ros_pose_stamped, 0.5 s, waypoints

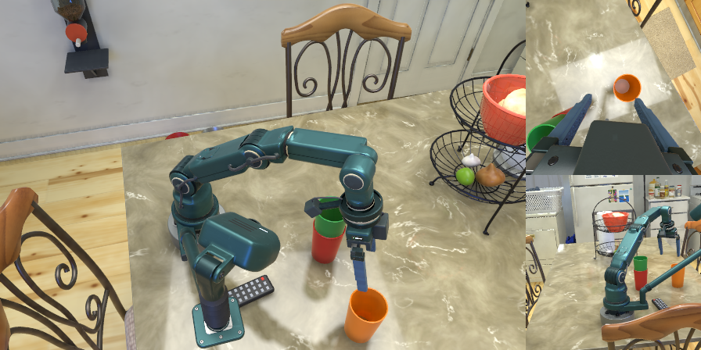R 291 -299 979, 20 -14 -97, -57 -82 0, 80. Camera -6 -641 1633, 18 68 -71, 97 -25 1
pose: {position: {x: 0.2914, y: -0.2991, z: 0.9786}, orientation: {x: 0.946, y: -0.298, z: 0.119, w: 0.039}}
gripper: {position: 0.0800}

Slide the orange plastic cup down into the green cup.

pose: {position: {x: 0.2927, y: -0.3453, z: 0.9333}, orientation: {x: 0.927, y: -0.333, z: 0.163, w: 0.057}}
